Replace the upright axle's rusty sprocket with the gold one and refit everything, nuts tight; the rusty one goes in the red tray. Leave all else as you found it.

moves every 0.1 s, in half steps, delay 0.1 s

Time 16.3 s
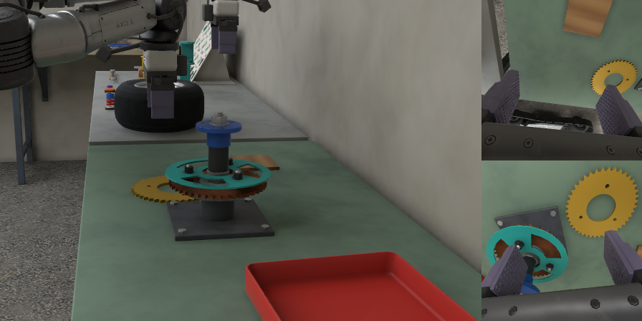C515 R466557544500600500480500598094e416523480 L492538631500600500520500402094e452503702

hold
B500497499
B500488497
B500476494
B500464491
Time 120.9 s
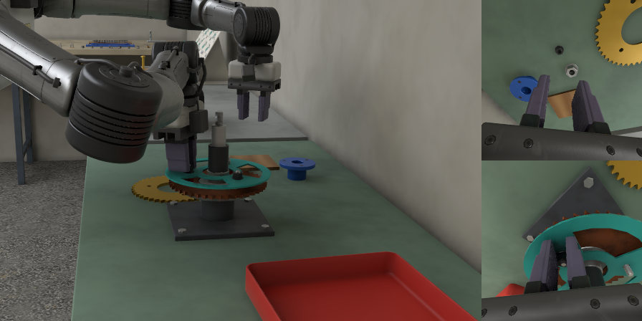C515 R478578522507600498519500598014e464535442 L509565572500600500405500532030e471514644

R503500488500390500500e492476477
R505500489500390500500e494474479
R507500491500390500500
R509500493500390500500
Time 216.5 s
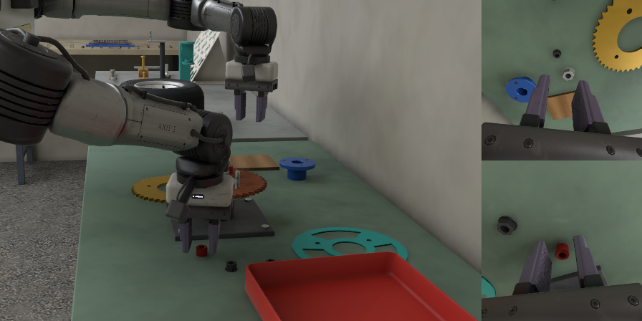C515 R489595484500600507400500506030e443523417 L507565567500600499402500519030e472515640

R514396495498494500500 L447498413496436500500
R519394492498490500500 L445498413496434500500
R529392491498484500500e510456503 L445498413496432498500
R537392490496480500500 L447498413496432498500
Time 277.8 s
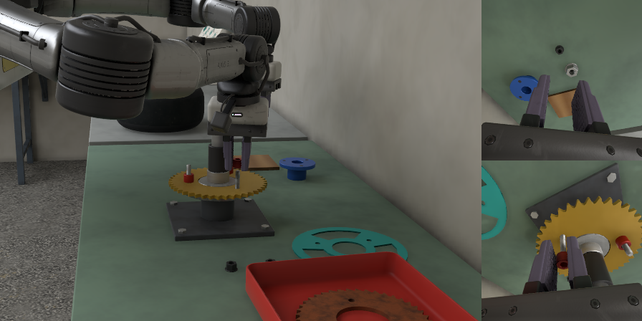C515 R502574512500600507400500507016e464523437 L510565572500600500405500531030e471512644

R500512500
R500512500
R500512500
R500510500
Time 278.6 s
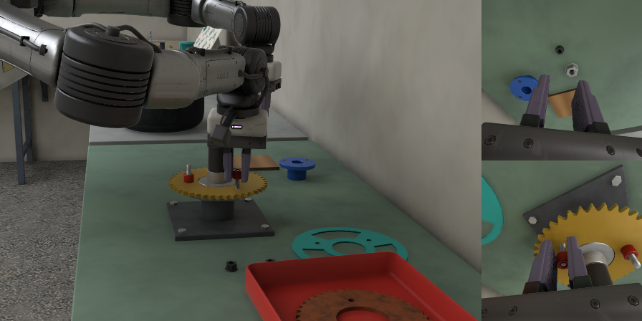C515 R502579512500600507400500507016e464526437 L510565572500600500405500531030e471512644

R500512500
R500512500
R500512500
R500510500
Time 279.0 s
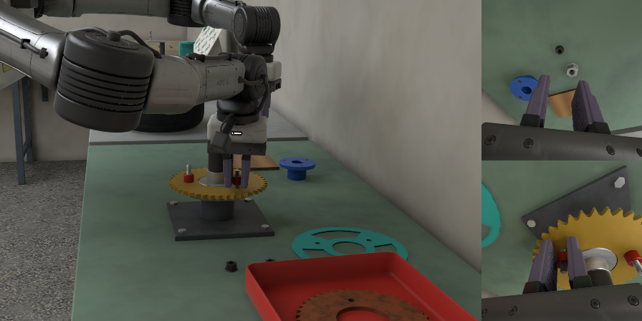C515 R502581512500600507400500507016e464527437 L510565572500600500405500531030e471512644

R500508500
hold
hold
R500500500500500500514
hold
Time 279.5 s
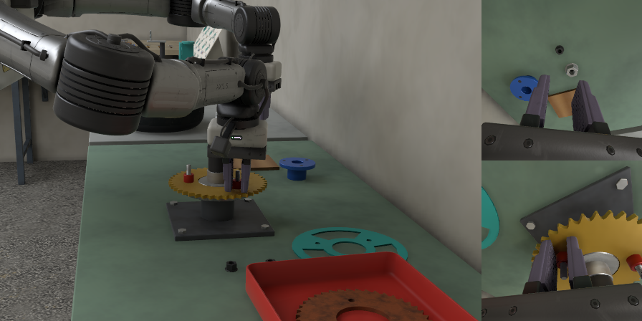C515 R502582512500600507400500507016e463528437 L510565572500600500405500531030e471512644

hold
hold
hold
hold
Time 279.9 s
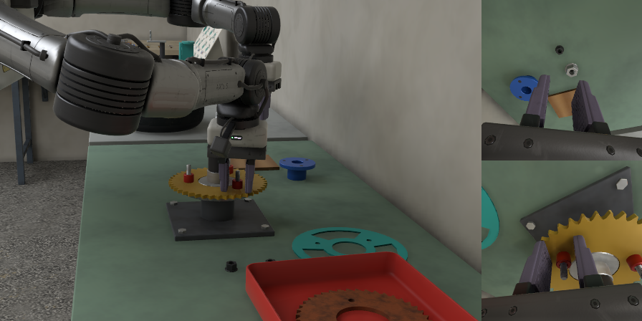C515 R502582512500600507400500507030e463528437 L510565572500600500405500531030e471512644

R500494500
R500478500
R500460500
R500444498
R509446491500494500504
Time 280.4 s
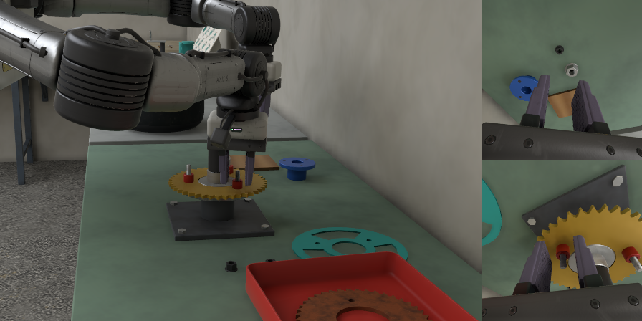C515 R502576512500600507400500507030e464524436 L510565572500600500405500531030e471512644

R531474471498476500500
R553504450496460498500
R568520437496452498500e497490494
R573526432496448498500
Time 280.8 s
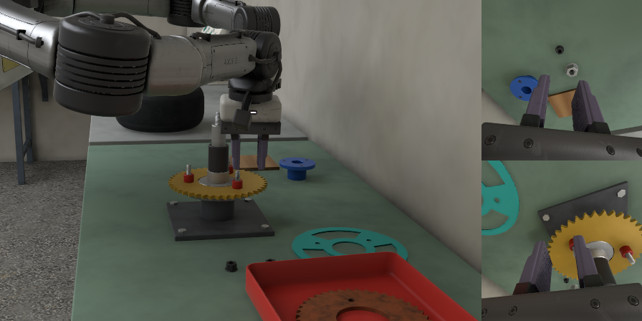C515 R510572504500600505401500485034e463521435 L510565572500600500405500531030e471512644

R575530430494446499500
R571534432494446497500
R566542437496450496500
R553552448498458498500
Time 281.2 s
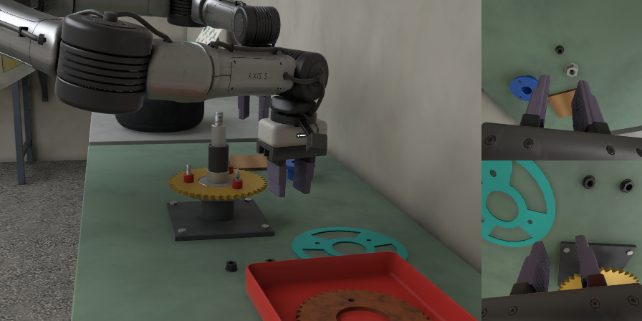C515 R527579489499600502415500448034e465523437 L510565572500600500405500531030e471512644

R535566466498472498500
R520570484498486498500
R508554495
R500532500
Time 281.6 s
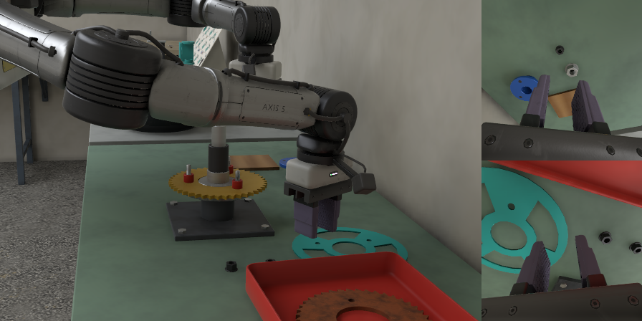C515 R533593482499600500425500433034e466528441 L510565572500600500405500531030e471512644

R500516500500500498500
hold
hold
R498516502
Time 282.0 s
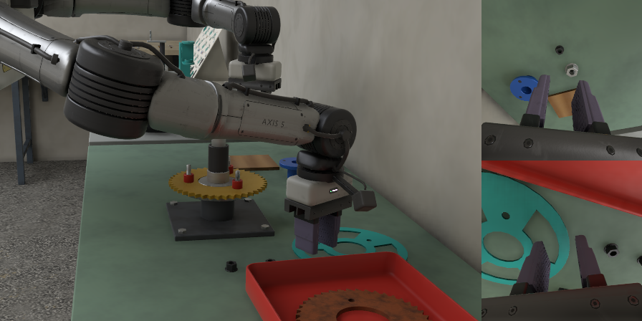C515 R533596482500600500425500433034e466529441 L510565572500600500405500531030e471512644

R498530502
R498530502
R500524500e503504506
R500516498
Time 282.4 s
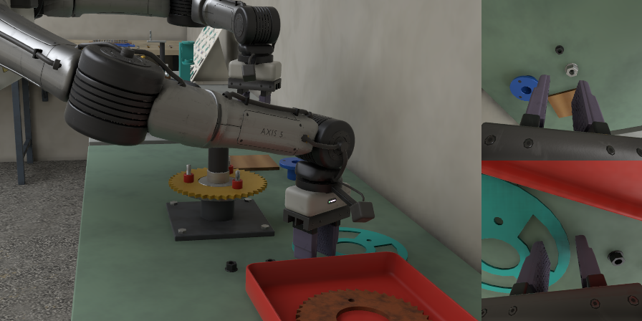C515 R533601482500600500425500433034e466532442 L510565572500600500405500531030e471512644

R500506500500500500475
hold
hold
hold
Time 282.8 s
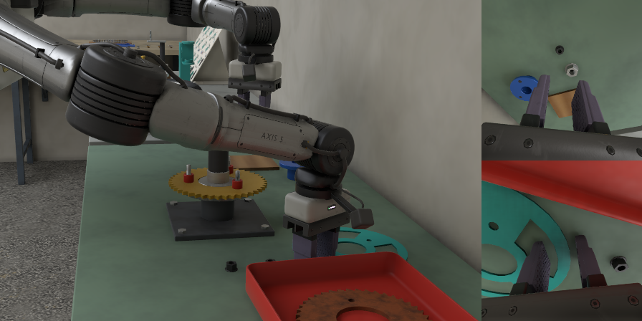C515 R533602482500600500425500433032e466532442 L510565572500600500405500531030e471512644

hold
hold
hold
hold
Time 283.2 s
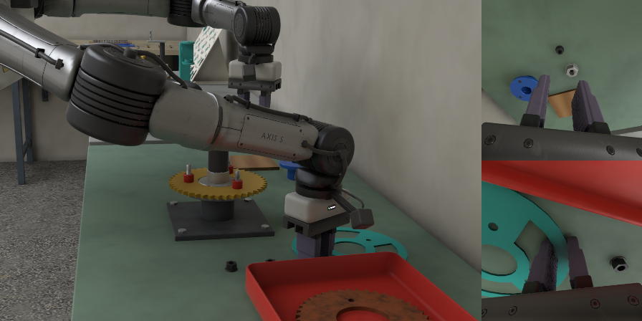C515 R533602482500600500425500433017e466532442 L510565572500600500405500531030e471512644

R500498500
R500482500
R500460500
R502430500
R502408500
